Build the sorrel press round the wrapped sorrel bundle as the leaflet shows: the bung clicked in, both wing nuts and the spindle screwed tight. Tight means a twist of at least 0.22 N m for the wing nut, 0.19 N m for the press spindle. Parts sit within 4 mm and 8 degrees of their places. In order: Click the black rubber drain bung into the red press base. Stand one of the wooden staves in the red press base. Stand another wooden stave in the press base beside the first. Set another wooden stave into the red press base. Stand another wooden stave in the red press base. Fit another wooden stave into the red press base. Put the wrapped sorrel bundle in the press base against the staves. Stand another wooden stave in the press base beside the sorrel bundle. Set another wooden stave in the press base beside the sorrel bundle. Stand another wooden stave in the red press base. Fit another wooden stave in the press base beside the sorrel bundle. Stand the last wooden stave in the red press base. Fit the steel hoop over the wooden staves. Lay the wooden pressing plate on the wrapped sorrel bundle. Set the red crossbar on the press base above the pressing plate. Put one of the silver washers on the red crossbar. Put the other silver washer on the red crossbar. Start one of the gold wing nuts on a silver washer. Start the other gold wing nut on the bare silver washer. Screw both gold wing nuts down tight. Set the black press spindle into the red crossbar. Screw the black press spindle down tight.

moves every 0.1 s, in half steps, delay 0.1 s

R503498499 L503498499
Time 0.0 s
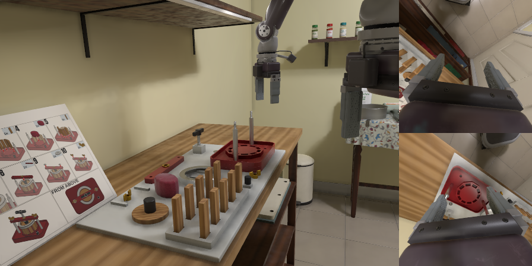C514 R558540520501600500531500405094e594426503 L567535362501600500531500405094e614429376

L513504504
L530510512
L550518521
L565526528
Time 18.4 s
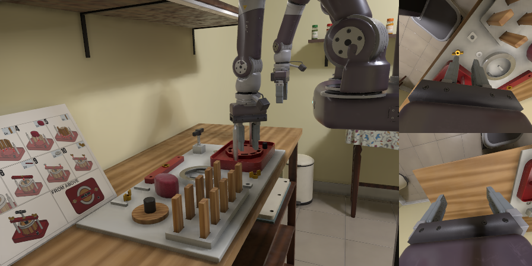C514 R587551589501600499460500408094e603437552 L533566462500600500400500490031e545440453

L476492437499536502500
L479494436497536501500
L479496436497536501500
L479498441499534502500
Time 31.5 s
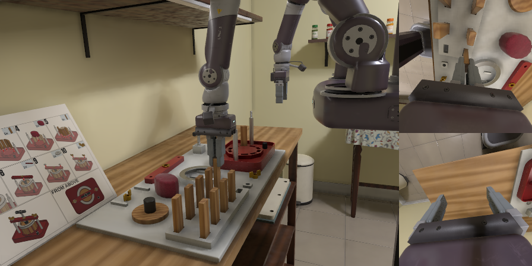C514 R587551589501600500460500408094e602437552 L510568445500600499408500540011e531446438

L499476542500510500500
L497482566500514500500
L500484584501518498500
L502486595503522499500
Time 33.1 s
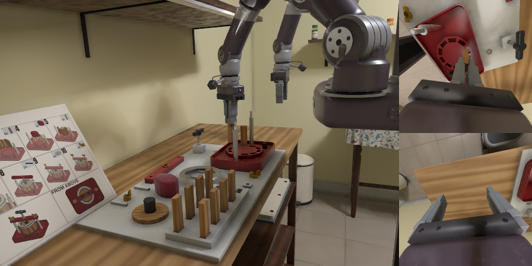C514 R587551589501600500460500408094e602437552 L526558518500600499446501584011e551451475

L520514530502508501500
L509520511
L503520499
L501510496
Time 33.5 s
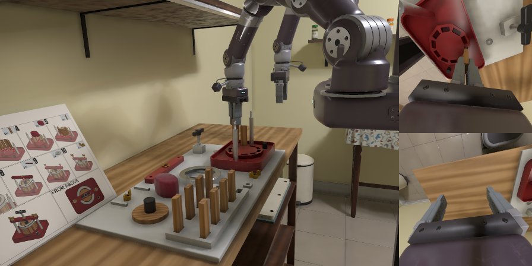C514 R587551589501600500460500408094e602437552 L530561524500600499450501587011e553455480

L501502496
hold
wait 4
L501500498
L499502497
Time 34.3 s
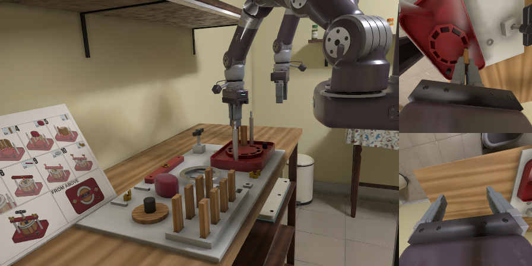C514 R587551589501600499460500408094e602437552 L530562524500600499450500587011e553456480

L499506497501500498500
L499508496
L501508496
L501508498
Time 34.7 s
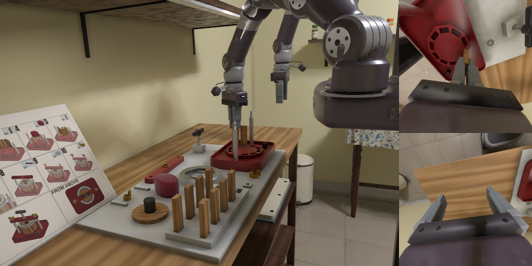C514 R587551589501600499460500408094e602437552 L529564524501600499450501587011e552458480

L501508498
L501508498
L501508498
L501508496
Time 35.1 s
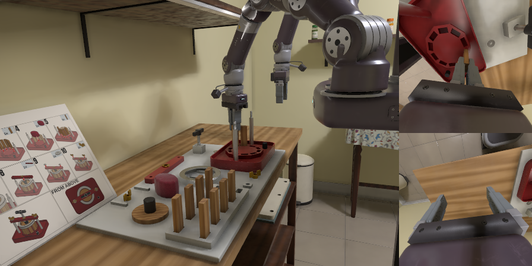C514 R587551589501600499460500408094e602437552 L529566524500600499450501587011e552459481

L501508496
L501508496
L501508498
L501512498
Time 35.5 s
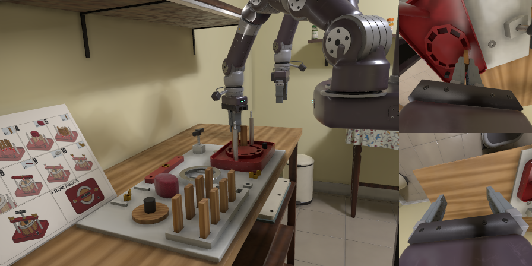C514 R587551589501600500460500408094e602437552 L530568524500600499450501587011e551460482

L501514496
L501498498
hold
L501500498
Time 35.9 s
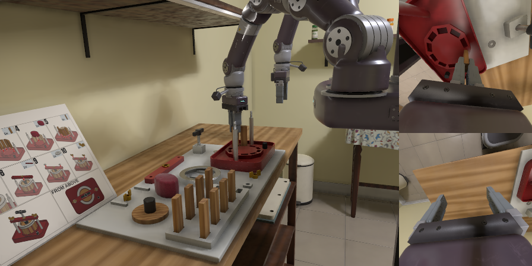C514 R587551589501600499460500408094e602437552 L529568524500600499450501587011e552460482

hold
hold
hold
L501500496500500500511
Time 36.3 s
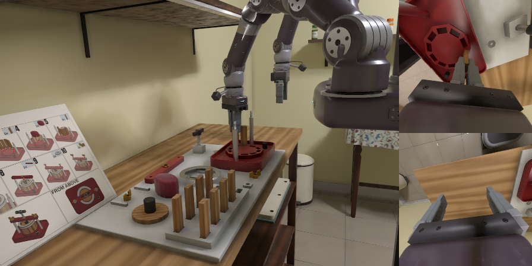C514 R587551589501600500460500408094e602437552 L529568524500600500450500587011e552460482

hold
hold
hold
L501492496
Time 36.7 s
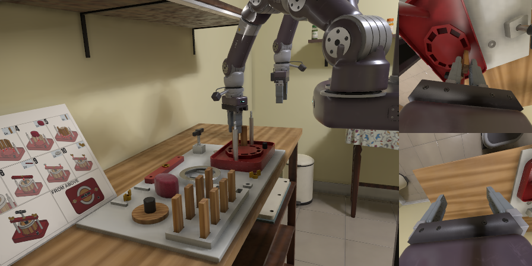C514 R587551589501600499460500408094e602437552 L529568524500600499450501587022e552460482

L501472498
L502452494
L500448481500498500500
L498452461500494500500
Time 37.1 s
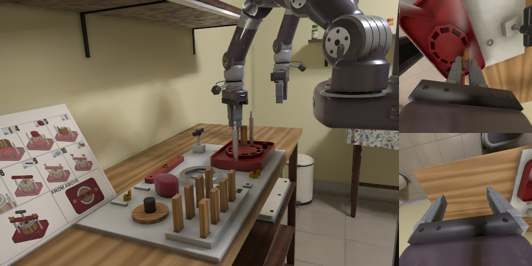C514 R587551589501600499460500408094e602437552 L530561523500600500450500586022e552457480

L493450437500488500500
L491448417500486500503
L490454402498484499500
L489466393498480499500
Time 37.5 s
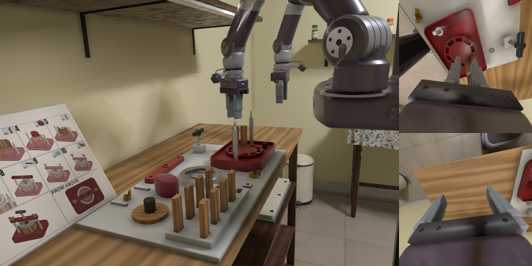C514 R587551589501600499460500408094e602437552 L528550506500600500441500581025e553441466

L488480389497480501500
L487494386497480501504
L487504386498480499500
L489512387498480499500
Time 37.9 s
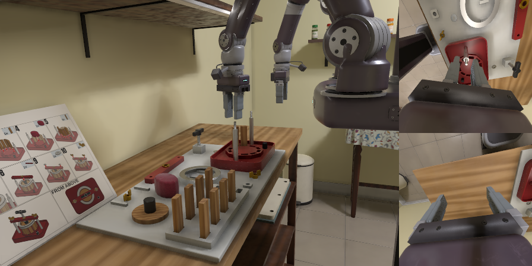C514 R587551589501600499460500408094e602437552 L525548486500600500431499572029e553435456

L488522389498480499500
L488528389497480501503
L488530389497480501500
L488532389497480501500
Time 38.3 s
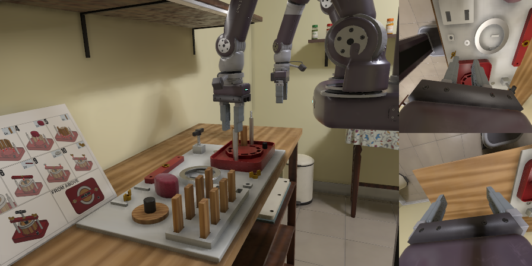C514 R587551589501600499460500408094e602437552 L522553462500600501421500561032e549433445

L490532389497480501500
L489532391497482501500
L488530395497482501500
L491528405497482501500
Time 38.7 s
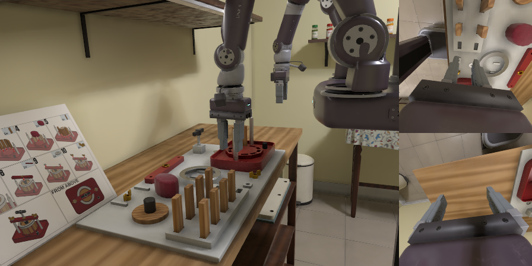C514 R587551589501600499460500408094e602437552 L519560439500600501413500549032e542436434

L495522427497486501500
L497516451497492501500
L498508474
L499504491
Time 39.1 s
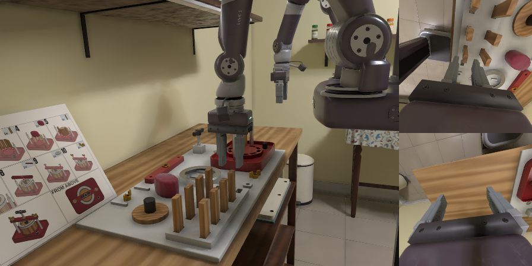C514 R587551588501600500460500408094e602437552 L518564426500600500409500541032e537439424

hold
hold
hold
hold
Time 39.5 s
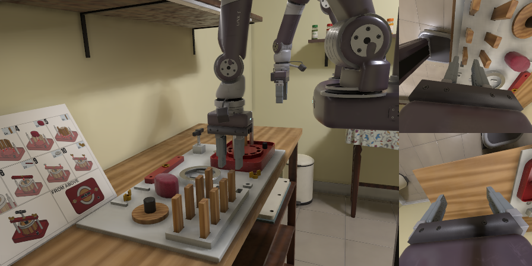C514 R587551589501600500460500408094e602437552 L518565426500600500409500541032e536440424

hold
L504516499500498500500
L508532501500496500500
L506536500
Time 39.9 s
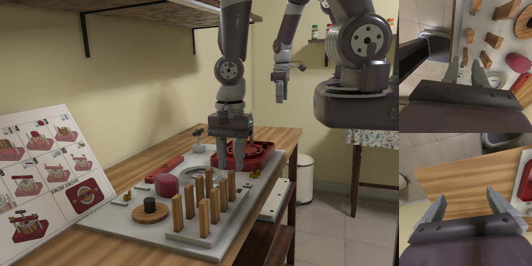C514 R587551589501600500460500408094e602437552 L518567426500600500408500540032e535441424

L503530499
L501518498
L503506499
L503500499
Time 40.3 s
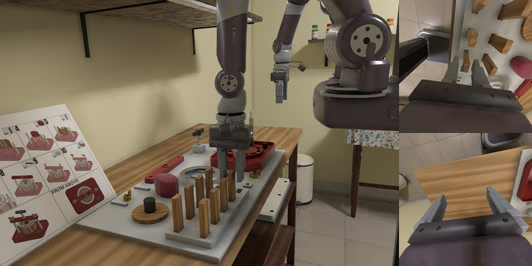C514 R587551589501600500460500408094e602437552 L519573426500600500408500539032e531447425

hold
hold
L501500498500498500468
hold
L501498498500500500500
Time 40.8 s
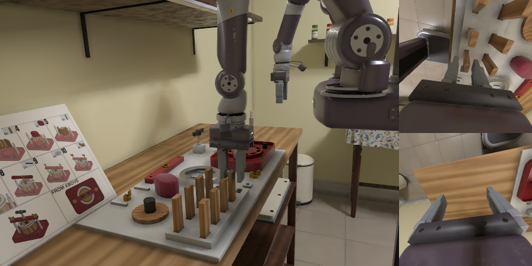C514 R587551589501600500460500408094e602437552 L519573426500600500408500539026e531447425

hold
L503494499
L503478499
L501460503
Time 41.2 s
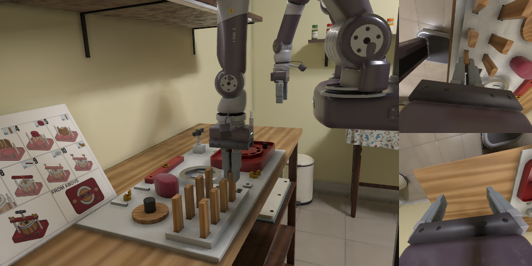C514 R587551589501600500460500408094e602437552 L518573426500600499408500539011e531447425

L501462517
L498474537
L493482567
L489484591
